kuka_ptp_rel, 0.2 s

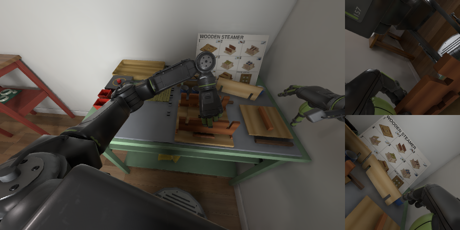R joints 42 55 -22 121 50 -76 19, 520 -267 194, 34 -3 -94, 89 34 31, 96, tips 15 -12 123, 21 106 124, 4 106 125, -13 107 122, -28 104 102. L joints 71 16 -61 82 109 -102 -103, 414 -10 122, 7 -31 -95, 97 25 -1, 6, tips 15 -36 124, 23 -57 125, 6 -57 125, -10 -43 56, -22 -42 51. Torso joints 377. Base. Head 20 51. Camera 95 25 520, 59 22 -77, 35 -94 0

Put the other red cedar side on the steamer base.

L: PTP_REL {A1 -1.12, A2 0.04, A3 -0.17, A4 -0.74, A5 -0.02, A6 -0.18, A7 -1.35}
L: GRIP(0.0)
